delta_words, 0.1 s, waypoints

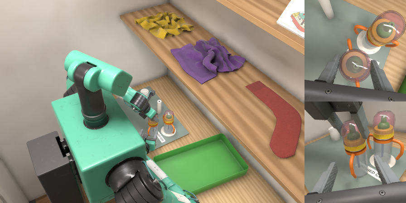R -33 1223 1025, 22 22 95, 98 -3 -22, 70. L -11 1192 1111, 34 89 31, 67 0 -74, 57. Base. Camera 1339, -1 69 72, 100 1 0

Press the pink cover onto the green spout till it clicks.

R right 0 tipaway 0 L down 1 open 23 B500500500
